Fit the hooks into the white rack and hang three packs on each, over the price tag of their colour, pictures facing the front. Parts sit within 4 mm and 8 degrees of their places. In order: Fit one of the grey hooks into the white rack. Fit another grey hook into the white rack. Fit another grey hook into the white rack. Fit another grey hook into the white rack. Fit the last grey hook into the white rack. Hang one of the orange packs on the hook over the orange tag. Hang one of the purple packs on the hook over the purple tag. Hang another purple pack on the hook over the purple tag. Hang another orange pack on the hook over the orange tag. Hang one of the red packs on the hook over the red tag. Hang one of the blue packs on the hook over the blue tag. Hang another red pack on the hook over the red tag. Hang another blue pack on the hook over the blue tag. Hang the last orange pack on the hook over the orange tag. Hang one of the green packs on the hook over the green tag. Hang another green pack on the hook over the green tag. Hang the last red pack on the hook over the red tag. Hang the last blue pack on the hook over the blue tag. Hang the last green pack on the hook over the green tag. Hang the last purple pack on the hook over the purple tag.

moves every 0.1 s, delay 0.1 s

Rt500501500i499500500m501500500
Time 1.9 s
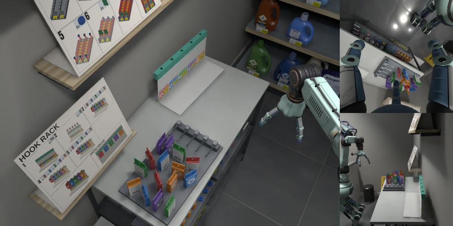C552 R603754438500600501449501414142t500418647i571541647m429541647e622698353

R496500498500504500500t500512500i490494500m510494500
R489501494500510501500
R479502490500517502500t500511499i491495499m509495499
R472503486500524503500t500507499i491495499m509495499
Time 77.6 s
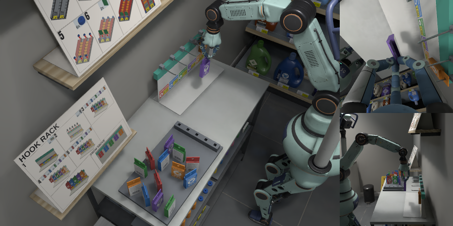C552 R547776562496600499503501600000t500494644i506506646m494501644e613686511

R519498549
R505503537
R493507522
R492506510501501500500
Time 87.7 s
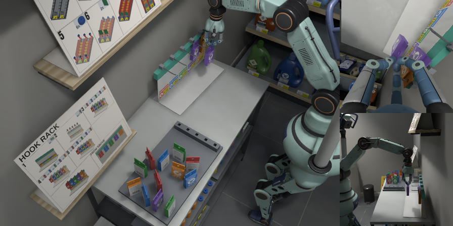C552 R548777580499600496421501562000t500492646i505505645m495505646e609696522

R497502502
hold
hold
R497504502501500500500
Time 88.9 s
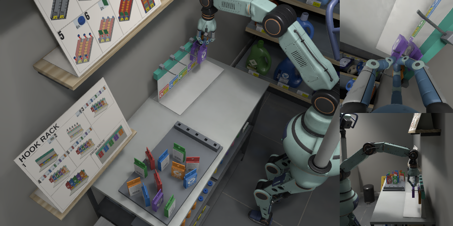C552 R539780587499600499421500562000t500492646i505505645m495505646e602708527

R490502510
R495501506
R498500502
hold
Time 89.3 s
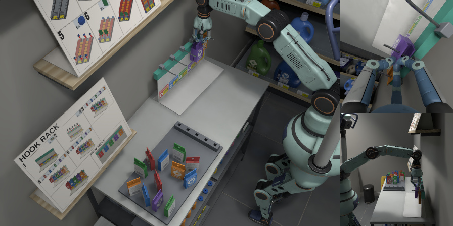C552 R537781590499600499421499562000t500492646i505505645m495505646e600713530

hold
Rt500525483i471482474m528482474
Rt500509495i489493493m511493493
Rt500499500i501500500m499500500
Rt500497500i502501500m498501500
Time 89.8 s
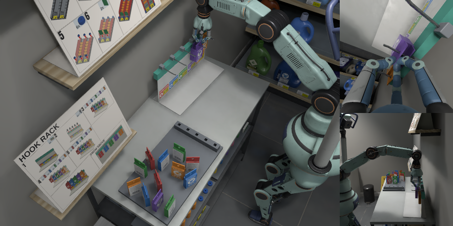C552 R537781590499600499421499562001t500490646i506505646m494505646e600713530

Rt500496500i503502500m497502500
Rt500498499
hold
Ri503501500m498501500
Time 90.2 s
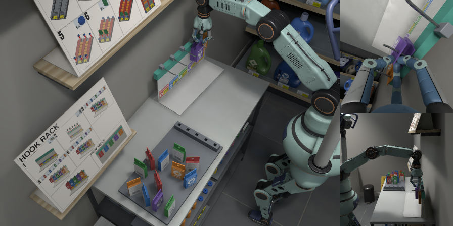C552 R537781590499600499421499562007t500487646i508507646m491507646e600713530

R500498500t500499500m497500500
R500488500i503500500
R500478496500501500500t500496501i505501501m495502501
R497479481500505500500
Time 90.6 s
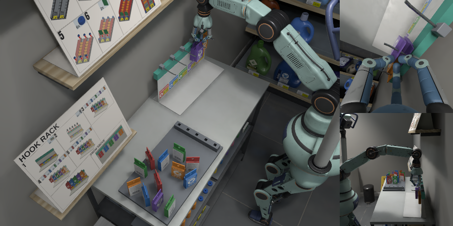C552 R537776589499600499422499562012t500486646i512507646m488507646e600712529

R494486463500508500500
R492496449500511499500i502501500
R491503441500513499500t500499500
R491506439500514500500
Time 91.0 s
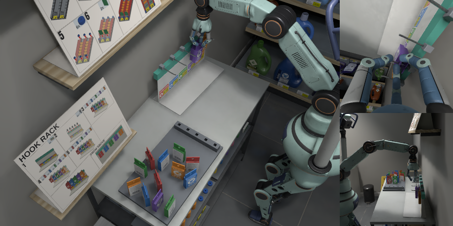C552 R533773569499600500433499574018t500483647i515509647m485509647e602699517

R491507439500514500500
R491507439499514500500
R491507440499514500500
R491507439499514500500
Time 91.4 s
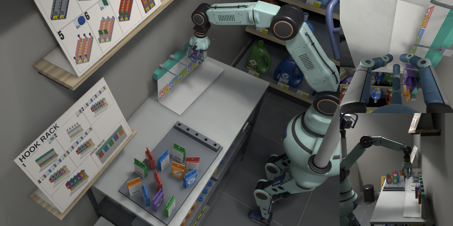C552 R529776542499600500450499586019t500483647i515509647m485509647e604690503

R491507439499514499500
R491507439499514499500
R490507439500514500500
R490507439500514500500
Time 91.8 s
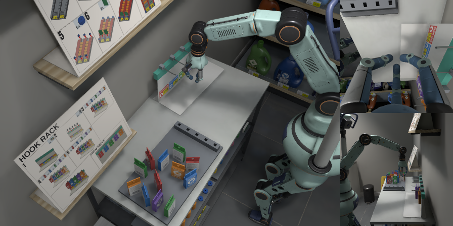C552 R525780516499600501469499595019t500482647i515509647m485509647e603687492

R491507439499514500500
R491507439499514500500
R490507439499514500500
R491507439499514500500
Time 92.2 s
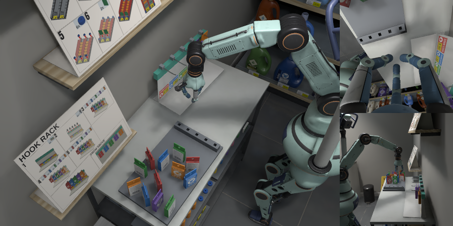C552 R520783489500600501490499599019t500482647i515509647m485509647e601687482

R491507439500514500500
R490507439500514500500
R490508438499514500500
R491507440499514500500
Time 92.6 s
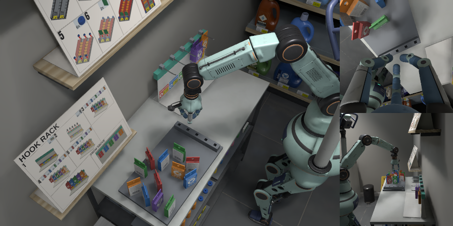C552 R516786462500600501511499599019t500482647i515509647m485509647e596691471

R491507440499514500500
R491508439499514500500
R491509440500513500500
R492513447500512500500
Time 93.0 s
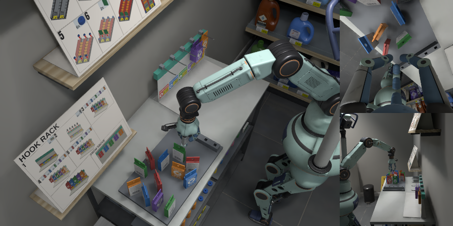C552 R512789436501600501531499595019t500482647i515509647m485509647e590698459

R493518457499510501500
R496522476499506501500
R499522492
R500513500
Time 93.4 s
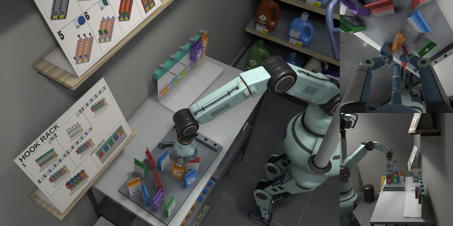C552 R510798424500600500541500591019t500482647i515509647m485509647e586706452

R500504501
hold
hold
R499508501
R498515501500499500500
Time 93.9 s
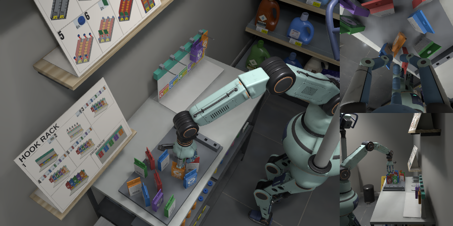C552 R510799424500600500540500591019t500482647i515509647m485509647e586706452

R499517501
R500514501t500505500i495497500m505497500
R500509501
Rt500505500m505496500
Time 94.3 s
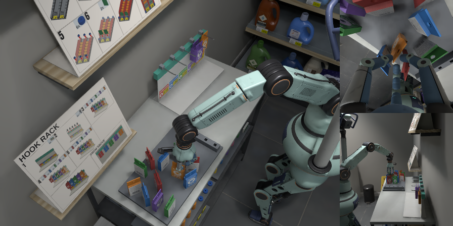C552 R509806424500600500540500592015t500485647i514508647m487508647e584709452

Rt500505500i495497500m506496499
Rt500505500i495497500m506497499
Rt500501500i495497500m504498500
Ri494497499m500499499
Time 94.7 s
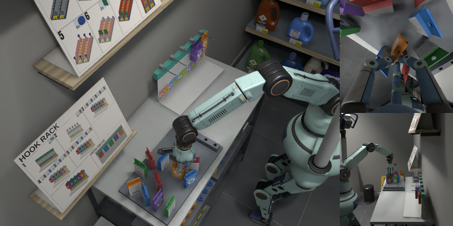C552 R509806424500600500540500592004t500489648i509505648m493505647e584709452

Rt500514492i484490489m515490489
Rt500527483i472483474m529482474
Rt500534474i464479459m537478460
R500498500t500533475i465479461m536479461
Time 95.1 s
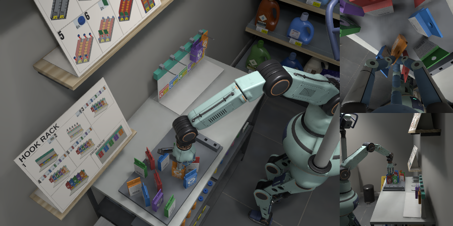C552 R509806424500600500540500592000t500491646i505504646m494504646e584709452

R500487500t500532476i466479462m536479462
R500474500
R500460500
R501448501
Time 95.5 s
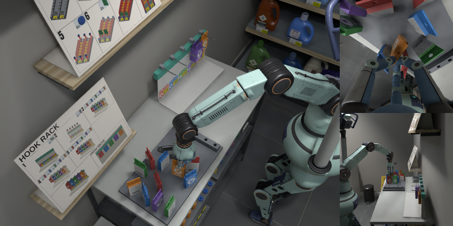C552 R509799424500600500540500592000t500491646i504504646m495504645e587705453

R503444506500498500500
R505446516500496500500
R510459533500493499500
R516477549500489499500
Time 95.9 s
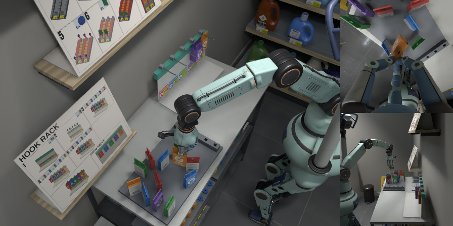C552 R511775429499600500536501593000t500491646i504504646m495504645e593695458

R519491556500487500500
R519498558500487500500
R519501559501487500500
R518501559501487500500
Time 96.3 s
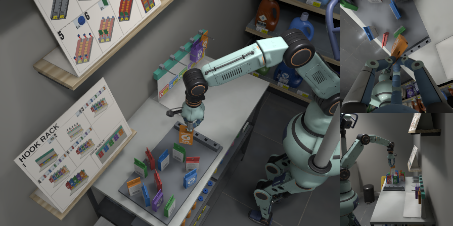C552 R519772454499600499517501598000t500491646i504504646m495504645e603685470

R519501559500487500500
R519501558500487500500
R519501560501487500500
R519501560501487500500
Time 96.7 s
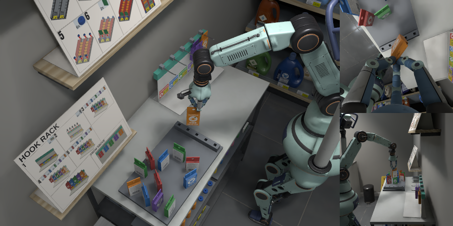C552 R528772480499600499497501600000t500491646i504504646m495504645e611679480

R519501558500487500500
R519501559500487500500
R519500559501487501500
R519501559501487500500
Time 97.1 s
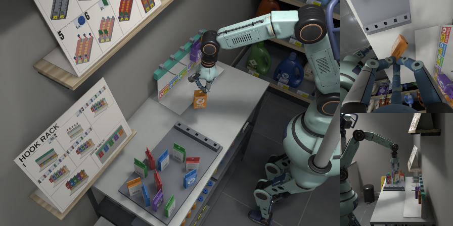C552 R536773506498600499478501598000t500491646i504504646m495504645e616677488

R519501559500486500500
R518501558500486500500
R518501559501487500500
R519501559501487500500
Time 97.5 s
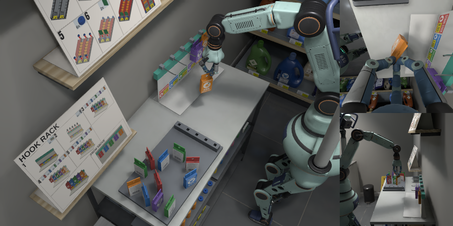C552 R545773531498600498459501591000t500491646i504504646m495504645e618679497

R519501560501487500500
R519501559500487500500
R519502559500487500500
R519501559501486500500
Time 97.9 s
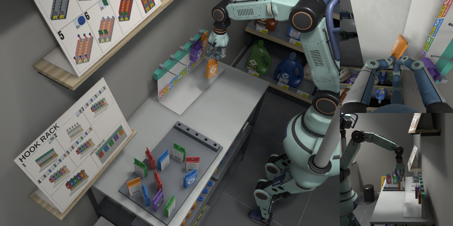C552 R554774557498600497442501581000t500491646i504504646m495504645e618683509

R518501559501487501500
R517502558500487501500
R513503554500488500500
R508505549501490500500
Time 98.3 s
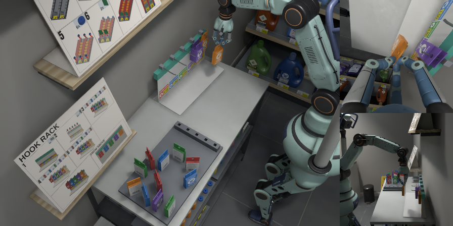C552 R562775583498600496427501568000t500491646i504504646m495504645e617691522

R498507535501494500500
R491508520
R491505508
hold
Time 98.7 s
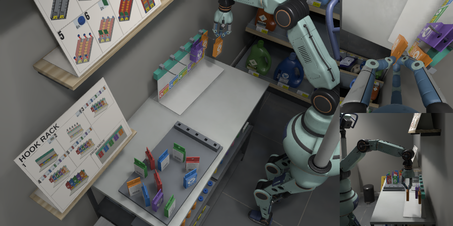C552 R561778596499600496422501562000t500491646i504504646m495504645e613700530

R500500500
hold
R500500500
hold
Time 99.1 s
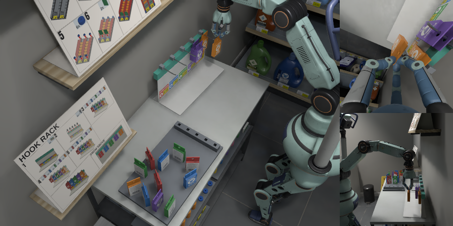C552 R560778596499600497422501562000t500491646i504504646m495504645e613700530

R498502500501499500500
R496505503502498501500
R494506505502498501500
R494504505
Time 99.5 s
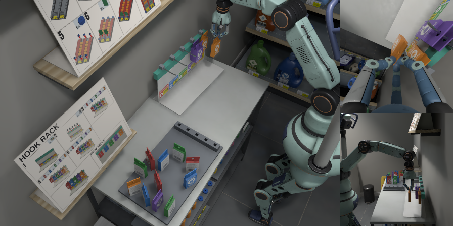C552 R559779598498600499420499561000t500491646i504504646m495504645e613701531

R492502506
R490501507
R488501510
R485501512
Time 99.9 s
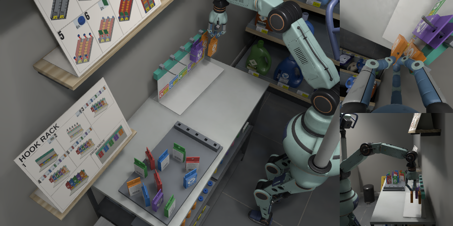C552 R555780601498600499420499560000t500491646i504504646m495504645e610707534

R484502513
R488502512
R493501508
hold
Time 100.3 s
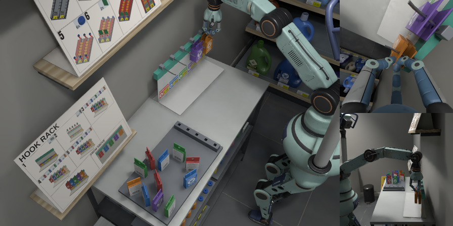C552 R550781606498600499420499560000t500491646i504504646m495504645e605718538

hold
hold
hold
Rt500517490i480488484m521488484
R500500500t500499500i499500500m501500500
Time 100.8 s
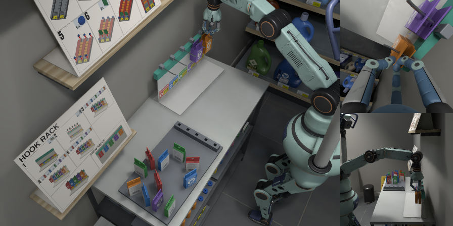C552 R549781606498600499420499560000t500491646i504504646m495504645e605718539

Rt500498500i502501500m498501500
Rt500496500i503502500m497502500
Rm497501499
hold
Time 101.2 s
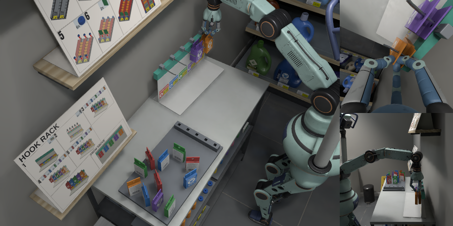C552 R549781606498600499420499560005t500487646i507506646m492506646e605718539

Ri503501500m498501500
Ri503501500m498501501
R500494500501500500500i503501500m498501501
R500482500i503501501m498501501
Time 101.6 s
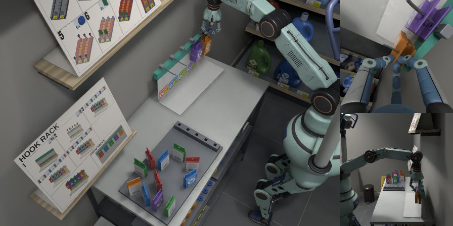C552 R549781606498600499420499560009t500486646i510507646m490506646e605717538

R499477488501497501500t500496500i505502500m496502500
R498482469501492501500m496502500
R498491451501488500500i503501500
R498501442500485500500
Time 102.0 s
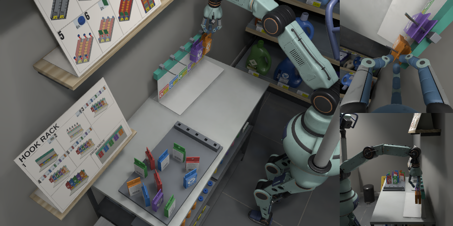C552 R549773597497600501416497554017t500483646i514508646m486508646e608703529

R497507438499484500500
R497509437499484499500
R497509437500484499500
R497509437500483499500
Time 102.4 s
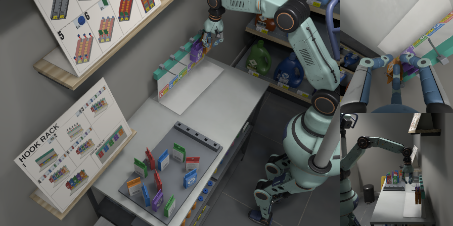C552 R547776570497600501405497532019t500483646i515509646m485509646e612688512

R498508436499483499500
R497508437499484499500
R497508438499484499500
R497509437499484499500
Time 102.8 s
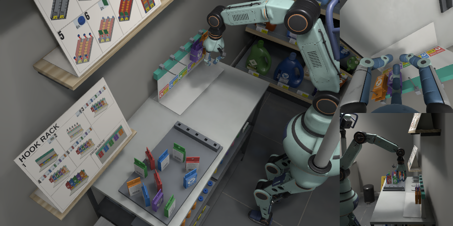C552 R546780542498600500400498508019t500483646i515509646m485509646e615681500

R497509437499484500500
R497509438499484500500
R497508438499484499500
R496508437500483499500
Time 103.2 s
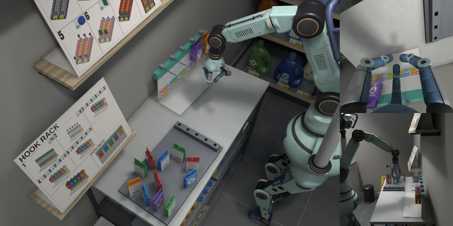C552 R544784515499600500401499483019t500483646i515509646m485509646e616678490

R497509437500483500500
R497509436499484500500
R497508439499485500500
R496508443499485500500
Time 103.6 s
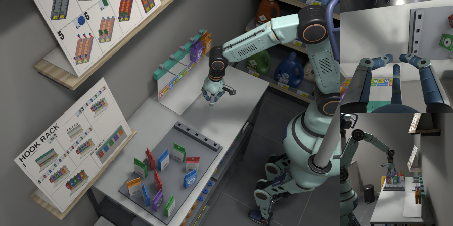C552 R542787487500600501409500459019t500483646i515509646m485509646e615677480

R497508452499487499500
R498508466499491499500
R499506481499495500500
R500502493
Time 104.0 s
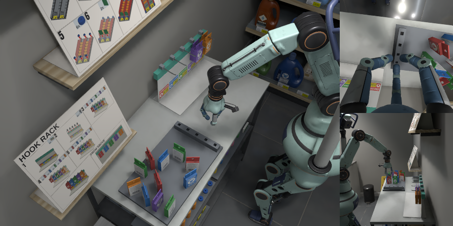C552 R541791469500600500417501444019t500483646i515509646m485509646e612679475

hold
hold
R500500500500500500500
B500501500
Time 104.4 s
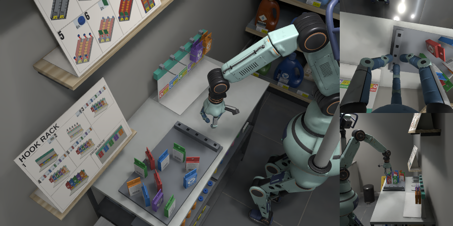C552 R541791468500600500417500444019t500483646i515509646m485509646e612679475

B501506500
B501512500
R498501499 B502518500
B503523500
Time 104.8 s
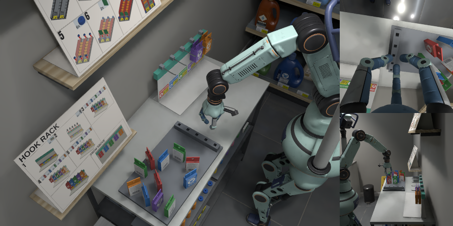C552 R539791464500600500417500444019t500483646i515509646m485509646e610679471

B503528500
B503531500
B504534501
B504535501
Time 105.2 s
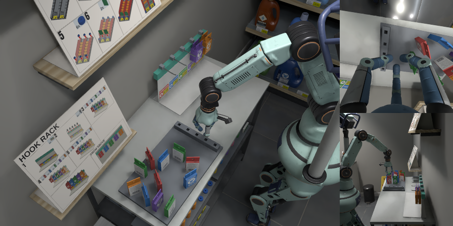C552 R531791453500600500418500443019t500483646i515509646m485509646e601679461

B504535500
B504534500
B504532500
B503529500
